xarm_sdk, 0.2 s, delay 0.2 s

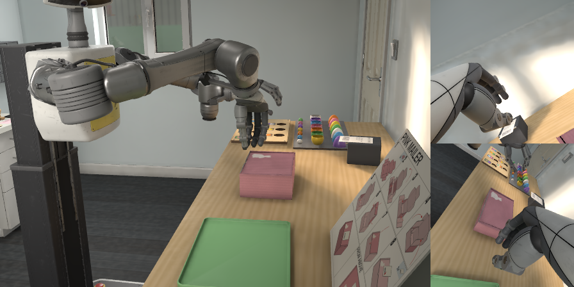R 619 -238 1043, -2 -8 -100, 25 96 -8, 22, tips 15 32 134, 25 70 135, 7 70 135, -11 70 131. L 655 154 1057, 76 -5 -64, -64 4 -77, 26, tips 15 -29 134, 24 -72 136, 6 -72 135, -11 -73 131. Base. Camera 755 -1296 1347, -20 94 -28, 98 20 -3
right.set_servo_cartesian([618.6, -238.1, 1042.8, -175.3, 0.0, 165.4])
right.set_gripper_position(179)
right.move_thumb(15.5, 31.6, 133.9)
right.move_index(24.8, 69.5, 135.3)
right.move_middle(6.5, 69.6, 135.0)
right.move_ring(-11.2, 70.2, 131.3)
left.set_servo_cartesian([655.0, 153.7, 1056.5, -130.1, 0.1, -93.8])
left.set_gripper_position(217)
left.move_thumb(15.1, -29.5, 134.2)
left.move_index(24.5, -72.1, 135.8)
left.move_middle(6.4, -72.2, 135.0)
left.move_ring(-10.9, -73.0, 131.5)
base.move(0.0, 0.0, 0.0)

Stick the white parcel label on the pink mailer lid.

right.set_servo_cartesian([618.5, -241.2, 1042.1, -175.4, -0.1, 165.4])
right.move_thumb(15.6, 31.5, 133.9)
right.move_index(24.8, 69.3, 135.3)
right.move_middle(6.6, 69.0, 135.5)
left.set_servo_cartesian([654.9, 150.5, 1057.0, -130.1, 0.2, -93.8])
left.set_gripper_position(218)
left.move_thumb(15.3, -29.4, 133.8)
left.move_index(24.5, -72.0, 135.8)
left.move_middle(6.4, -72.4, 135.1)
left.move_ring(-10.9, -72.9, 131.5)
base.move(0.0, 16.6, 0.1)
